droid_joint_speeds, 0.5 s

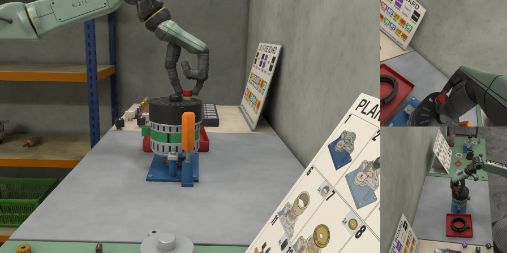R joints 17 13 97 -5 -73 6, 640 -170 196, 0 -1 -100, 91 -40 0, 9, tips 20 36 149, 21 76 150, 8 52 89, -13 48 80. Torso joints 817. Base. Camera 238 -950 323, 45 86 -25, 89 -46 2

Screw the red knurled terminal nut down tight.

[-0.26, 0.10, -0.14, -0.74, -0.31, 1.27, 1.00, 0.002, 0.025, -0.009, 0.003, -0.024, -0.006, 0.000, 0.000, -0.014, 0.000, 0.000, -0.012, 0.000, 0.000, 0.000, 0.000]
